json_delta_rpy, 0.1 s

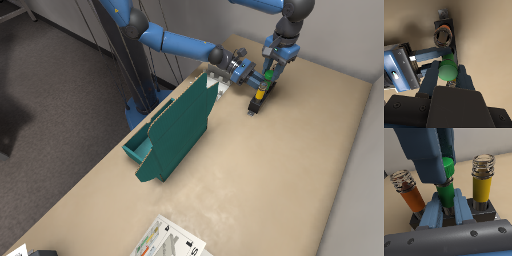R 634 20 77, 98 -1 -21, -1 -100 0, 24. L 638 20 138, 0 0 -100, 94 -35 0, 34. Base. Camera 731 -566 617, -33 43 -84, 82 58 -3

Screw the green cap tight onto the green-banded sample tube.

{"right": {"grip": 0.11}, "left": {"rotation": {"roll": 0.0, "pitch": 0.0, "yaw": -11.5}, "grip": 0.25}}
